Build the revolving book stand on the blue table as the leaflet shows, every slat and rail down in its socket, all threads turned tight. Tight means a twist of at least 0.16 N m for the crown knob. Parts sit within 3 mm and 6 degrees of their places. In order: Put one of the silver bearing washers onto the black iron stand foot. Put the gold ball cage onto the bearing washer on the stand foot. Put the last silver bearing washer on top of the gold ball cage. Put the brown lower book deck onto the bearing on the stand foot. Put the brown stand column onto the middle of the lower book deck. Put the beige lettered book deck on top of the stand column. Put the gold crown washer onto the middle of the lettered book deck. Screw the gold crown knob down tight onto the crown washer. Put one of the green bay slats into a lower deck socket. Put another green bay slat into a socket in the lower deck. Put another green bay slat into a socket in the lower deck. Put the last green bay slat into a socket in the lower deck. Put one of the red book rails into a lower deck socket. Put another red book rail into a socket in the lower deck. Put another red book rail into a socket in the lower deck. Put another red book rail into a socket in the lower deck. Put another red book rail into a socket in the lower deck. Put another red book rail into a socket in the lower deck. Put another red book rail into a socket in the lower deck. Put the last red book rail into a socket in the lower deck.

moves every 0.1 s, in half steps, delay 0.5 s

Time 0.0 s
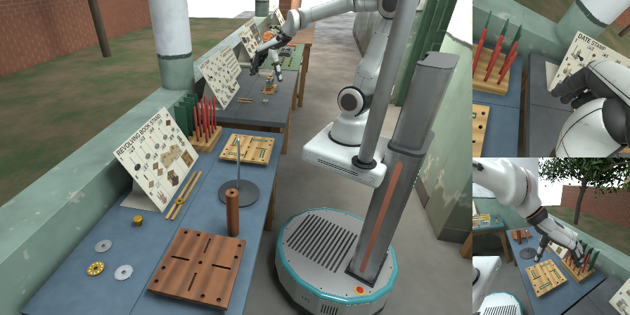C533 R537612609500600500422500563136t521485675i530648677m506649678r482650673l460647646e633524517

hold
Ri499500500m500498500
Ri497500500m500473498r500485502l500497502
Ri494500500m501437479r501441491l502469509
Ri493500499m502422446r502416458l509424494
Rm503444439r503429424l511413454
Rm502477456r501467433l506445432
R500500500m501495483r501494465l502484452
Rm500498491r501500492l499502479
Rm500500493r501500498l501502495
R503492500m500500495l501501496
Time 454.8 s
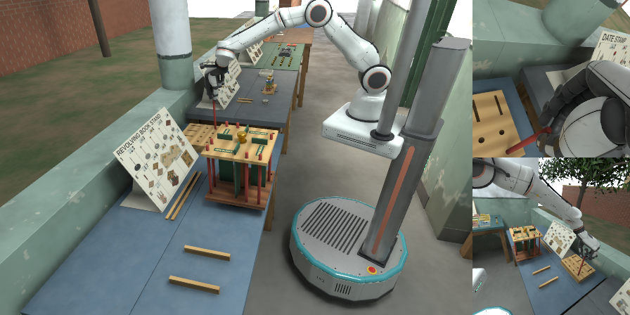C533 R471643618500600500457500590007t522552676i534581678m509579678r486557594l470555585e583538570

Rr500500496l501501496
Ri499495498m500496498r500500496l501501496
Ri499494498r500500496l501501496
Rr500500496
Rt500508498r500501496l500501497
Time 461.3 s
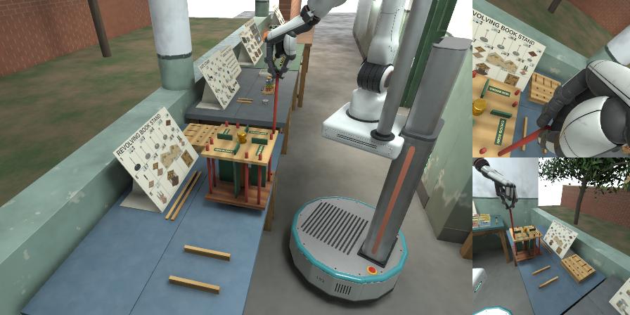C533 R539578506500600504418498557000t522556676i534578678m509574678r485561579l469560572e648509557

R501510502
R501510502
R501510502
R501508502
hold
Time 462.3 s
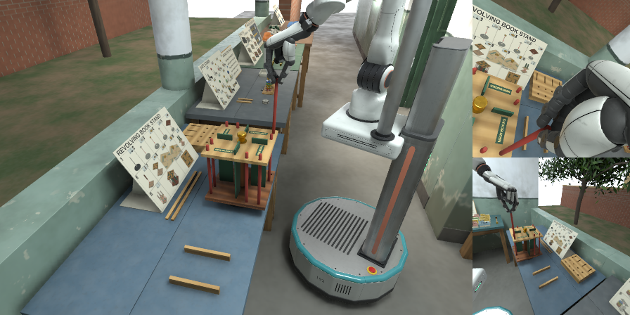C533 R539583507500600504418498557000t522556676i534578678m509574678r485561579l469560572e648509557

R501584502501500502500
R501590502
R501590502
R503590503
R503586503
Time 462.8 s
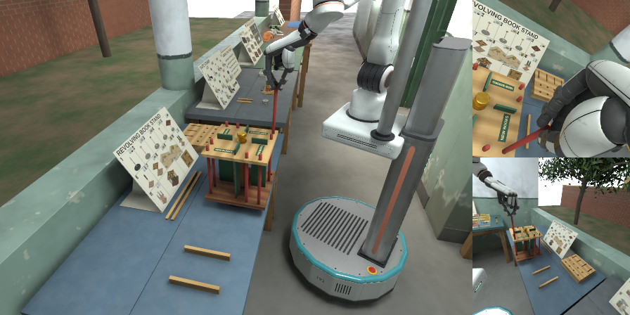C533 R539591507500600504418498557000t522556676i534578678m509574678r485561579l469560572e647509556

R503566503
R501542502
R501520502
R503504503500500500500
Rt502508498
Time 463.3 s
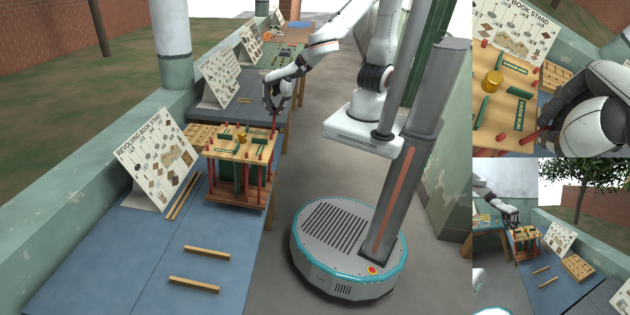C533 R539616507500600505418497557000t522556676i534578677m509574678r485561579l469560572e642509551

R501498502
hold
R500504500
R500508500
R501510502
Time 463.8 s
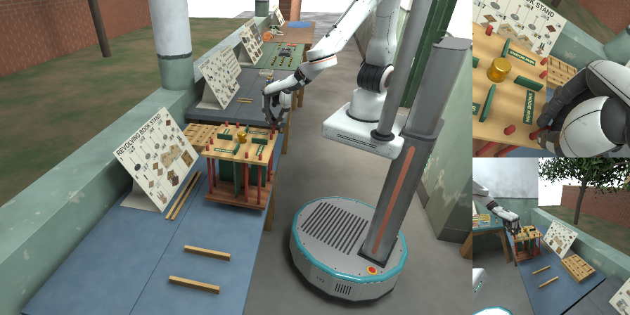C533 R539624507500600505418497557000t522556676i534578677m509574678r485561579l469560572e638510548

R501510502
R501510502
R501510502
R501510502
R501508502
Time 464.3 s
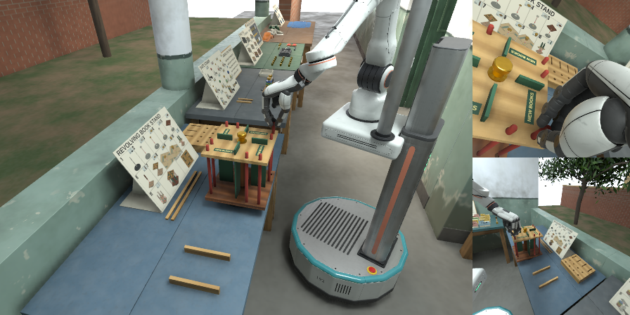C533 R539626507500600505418497557000t522556676i534578678m509574678r485561579l469560572e637510548

R501508502
R501510502
R500510503
R501498502
hold
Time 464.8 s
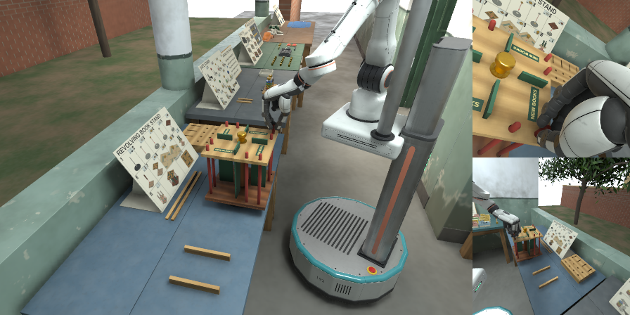C533 R539629507500600505418497557000t522556676i534578678m509574678r485561579l469560572e636510546

hold
hold
hold
hold
R501494504
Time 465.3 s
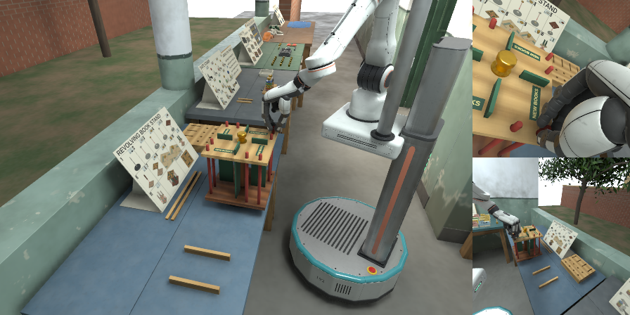C533 R539630506499600505418497557000t522556676i534578677m509573678r485561579l469560572e635510546

R501490504
R501488502
R501490502
R501494502
hold
hold
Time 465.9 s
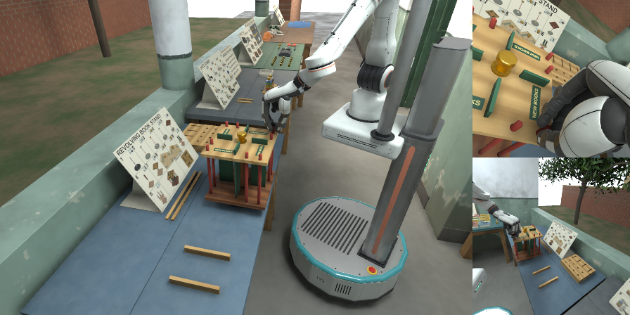C533 R539630507500600505418497557000t523556676i534578677m509573678r485561579l469560572e635510546

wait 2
R501504504t500508497i498493498m500499499
R501508504
R501510502
R501510502
R501510502
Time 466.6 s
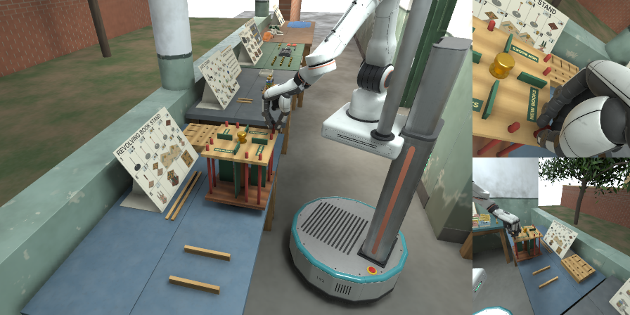C533 R539628507500600505418497557000t523556676i534578677m509573678r485561579l469560572e636510547

R503510503
R503496503
hold
R501498502
hold
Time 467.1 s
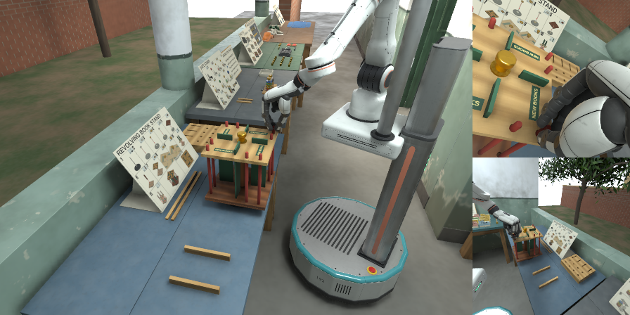C533 R539630507499600505418497557000t522556676i534578678m509574677r485561579l469560572e635510546

hold
hold
R503494503
R503490503
R501488502
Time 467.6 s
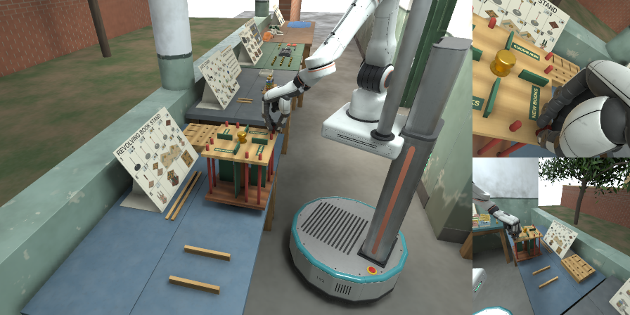C533 R539630507499600505418497557000t522556676i534578678m509574677r485561579l469560572e635510546

R500490500
hold
hold
hold
R503498503
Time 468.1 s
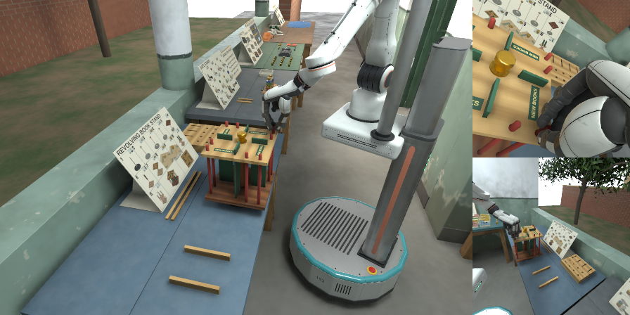C533 R539629507499600505418497557000t522556676i534578678m509574677r485561579l469560572e636510546

R503500503498500501500
R503504503
R503508503
R501510502
R501510502
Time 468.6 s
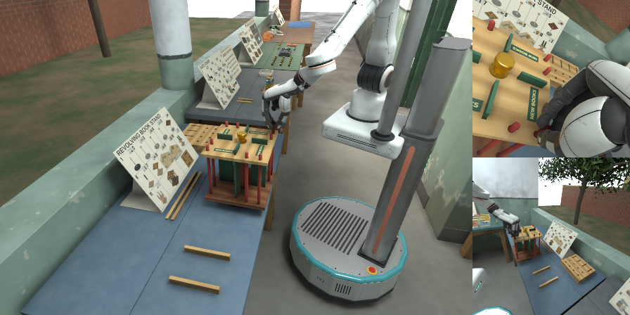C533 R539628507499600505418497557000t522556676i534578678m509574677r485561579l469560572e636510547

R501510502
R501498502
hold
hold
hold
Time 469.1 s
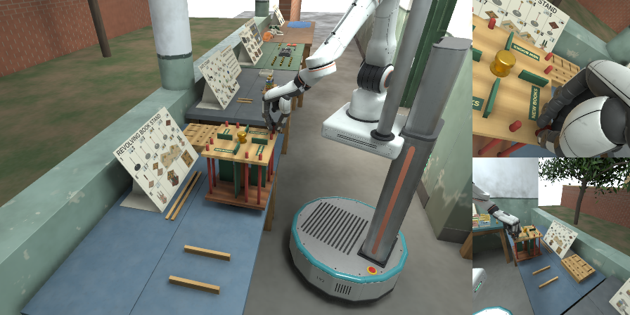C533 R539630507499600504418497557000t522556676i534578678m509574677r485561579l469560572e636510546

hold
Rt502507498m500499500
R503498503
R503494503
R501492502
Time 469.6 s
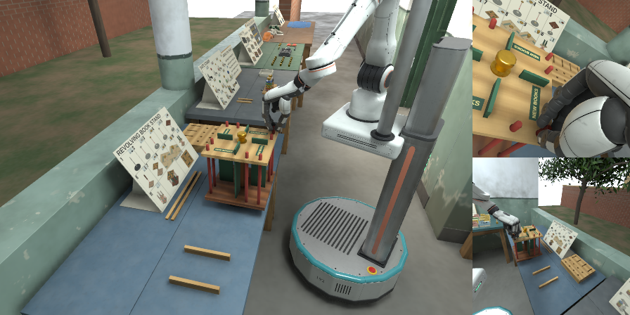C533 R539630507499600504418497557000t522556676i534578678m509574677r485561579l469560572e636510546

R501490502
R501490502
R501492502
hold
hold
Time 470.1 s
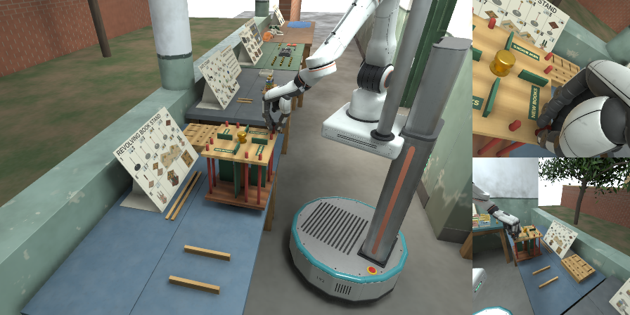C533 R539630507499600504418497557000t522556676i534578678m509574678r485561579l469560572e636510547

hold
R501500502
R500502500501500502500
R500504500
R501508502
R501510502
R501510502
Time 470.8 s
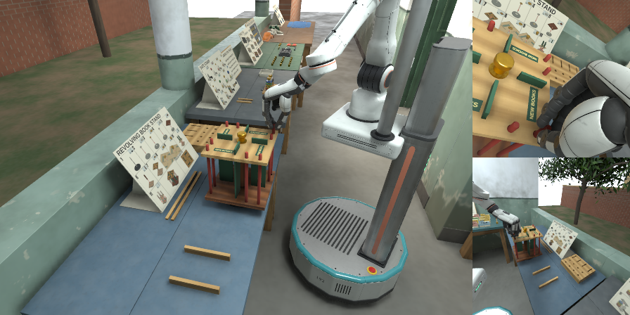C533 R539628507499600504418497557000t522556676i534578678m509574678r485561579l469560572e637510547

R501510502
R501498502
hold
hold
hold
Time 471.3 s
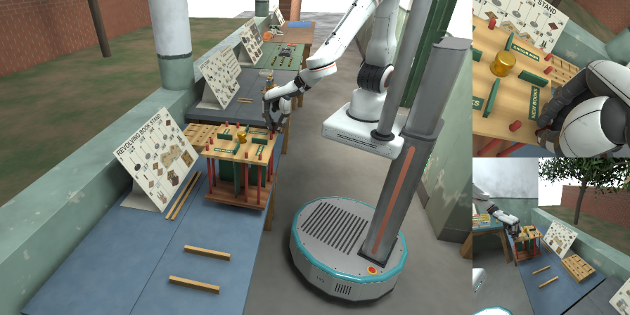C533 R539630507498600505418496557000t522556676i534578678m509574678r485561579l469560572e636510546

hold
hold
R503494503
R503490503
R501490502
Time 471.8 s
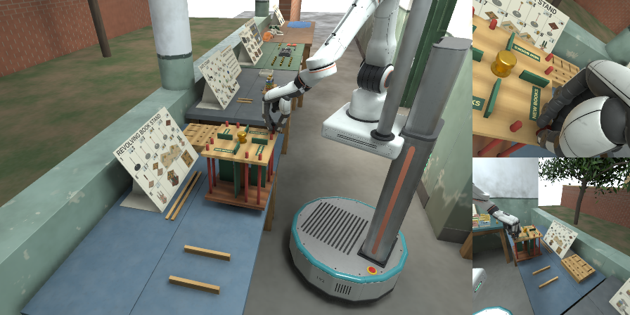C533 R539630507498600505418496557000t522556676i534578678m509574677r485561579l469560572e635510546

R498490501
hold
hold
hold
hold
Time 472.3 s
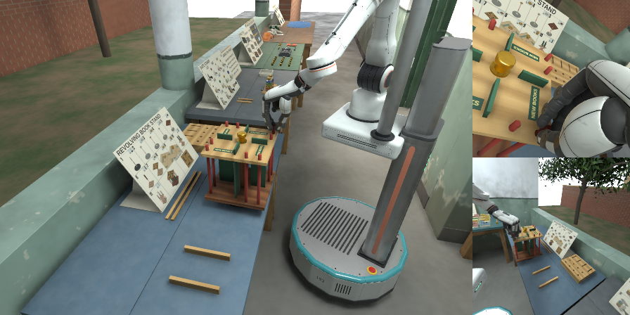C533 R539629507498600505418496557000t522556676i534578678m509574678r485561579l469560572e636510546

R503500503
R503502503
R501506502
R501510502
R501512502
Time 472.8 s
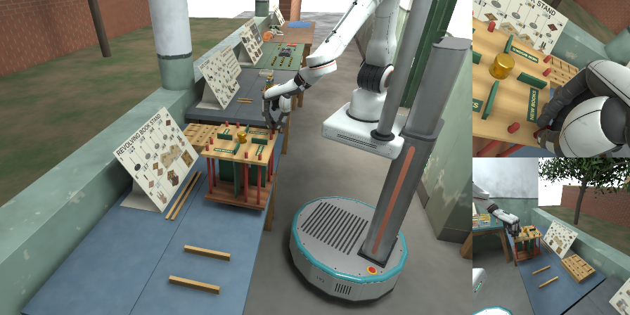C533 R539628507498600505418496557000t522556676i534578678m509574678r485561579l469560572e636510547

R501510502
R501498502
hold
hold
hold
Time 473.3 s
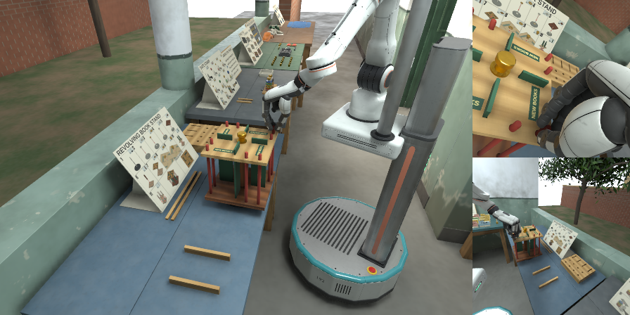C533 R539630507498600505418496557000t522556676i534578678m509574678r485561579l469560572e636510546

hold
Rt500507498
hold
R503494503
R503490503
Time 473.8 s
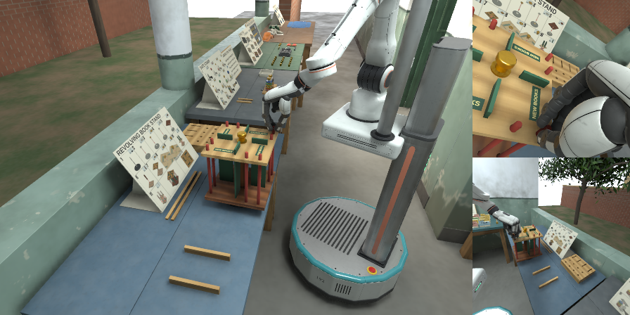C533 R539630507498600505418496557000t522556676i534578678m509574678r485561579l469560572e635510546

R501490502
R500490500
hold
hold
hold
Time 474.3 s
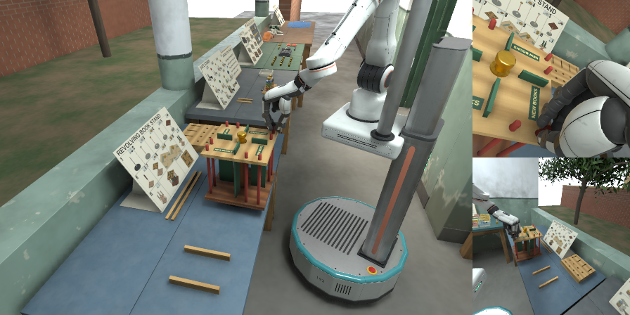C533 R539630507498600505418496557000t522556676i534578678m509574678r485561579l469560572e636510546

hold
R503500503498500501500
R504502505
R503506503
R501510502
R501510502
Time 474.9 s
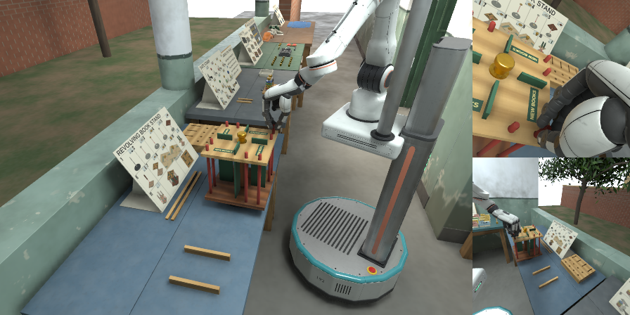C533 R539628507498600505418496557000t522556676i534578678m509574678r485561579l469560572e636510547

R501510502
R501510502
R501510502
R501508502
R501508502
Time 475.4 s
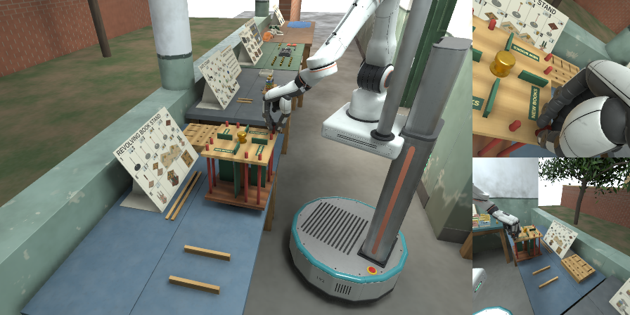C533 R539630507498600504418496557000t522556676i534578678m509574678r485561579l469560572e636510547

hold
R501498502
hold
hold
hold
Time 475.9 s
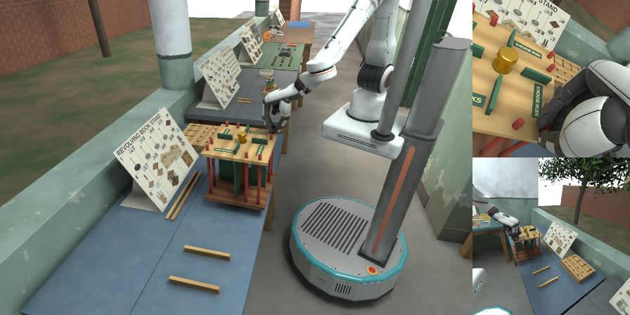C533 R539633507498600504418496557000t522556676i534578678m509574678r485561579l469560572e635510545

hold
hold
Rt501505499i498495498
R503498503t500501500i500499500m500499500
Rt500499500i500501500m500501500
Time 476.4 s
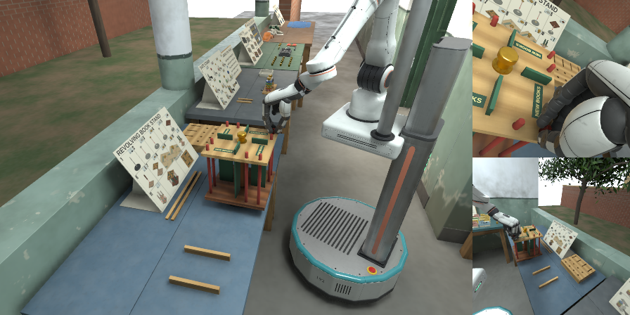C533 R539633507498600504418496557000t522556676i534578678m509574678r485561579l469560572e635511545

Rt500499500i500501500m500502500
Rt500498500i500502500m500503500
Rt500497500i500502500m500504500
Rt500493500i500506499m500511500r500499502l500499502
Rt500488500i501514500m500516500r501495505l501497507
Ri499513499m500514500r500497508l500498505
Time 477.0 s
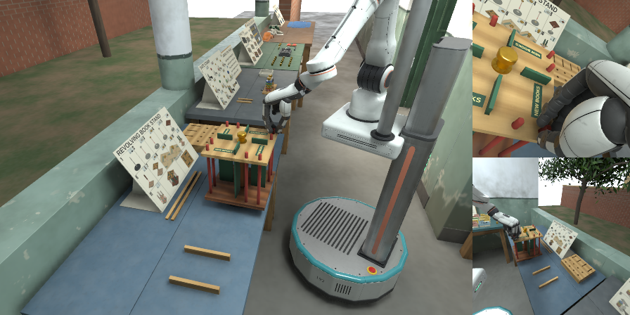C533 R540632507498600504418496557001t522555676i534579678m509574678r485561579l469560572e635510546

Ri499506500m500507500r500499505l501498507
Rr500500503l500500504
Rr500500503l501500502
Rl501500502
Rr500500503l501500502
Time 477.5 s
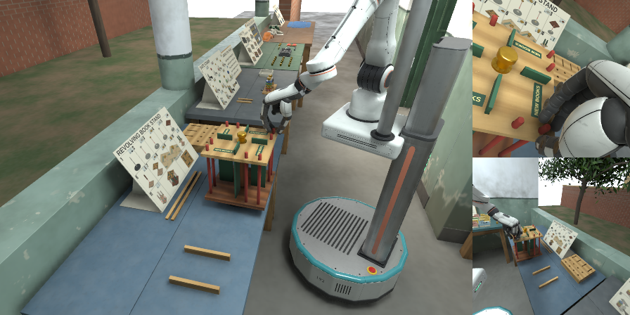C533 R540633507498600504418496557023t522545676i535590678m509588677r486558583l469557576e635510546

Rr500500503
R500498503r500500503l500499502
R500494503r500500503
R501482502l501499501
R501470502
R501462502
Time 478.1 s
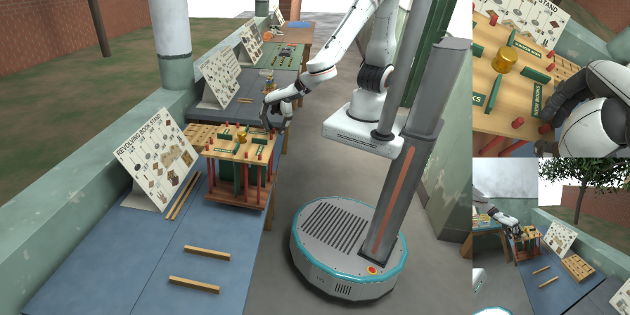C533 R540633507498600504418496557030t522541676i534593678m509592677r486557590l469557582e635510546

R505452503
R516438507
R527422511
R541410515
R548412517500500500500
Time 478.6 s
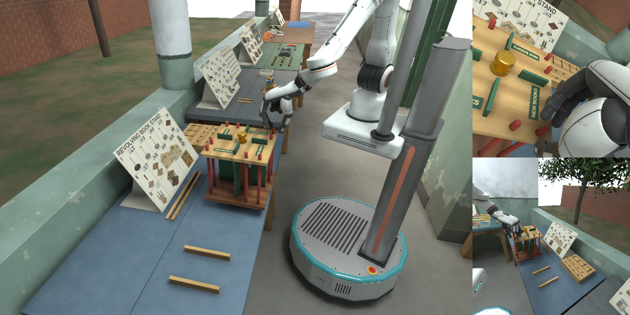C533 R539629507498600504418496557030t522541676i534593678m509592677r486557594l470556584e637510547

R541428515
R527452511
R512478505
hold
R501500502
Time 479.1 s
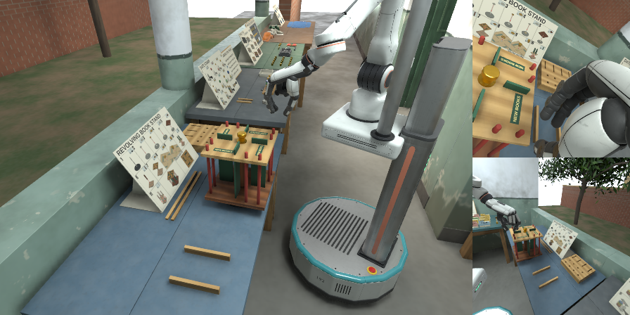C533 R545611509497600504418495557030t522541676i534593678m509592677r486557594l470556584e648509557

hold
hold
hold
hold
hold
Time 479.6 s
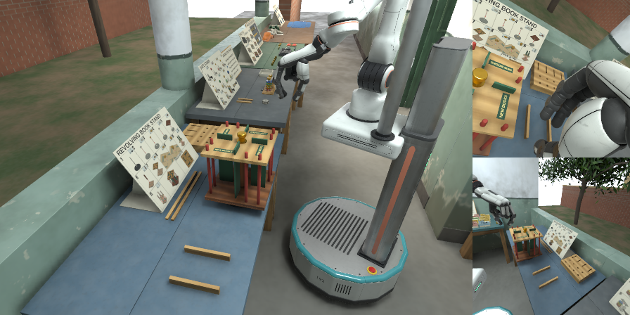C533 R551600511497600504418495557030t522541676i534593678m509592677r486557594l470556584e655509563

hold
hold
hold
hold
hold
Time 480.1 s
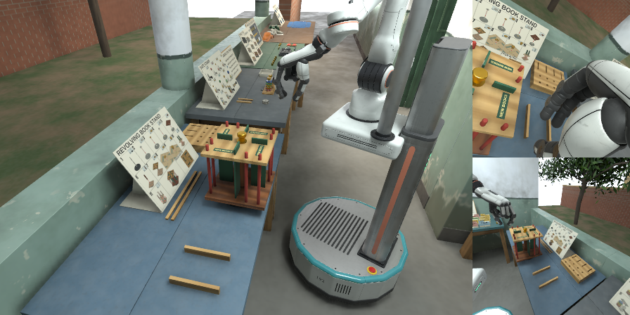C533 R551600511497600504418496557030t522541676i534593678m509592677r486557594l470556584e655509563

hold
hold
hold
hold
hold
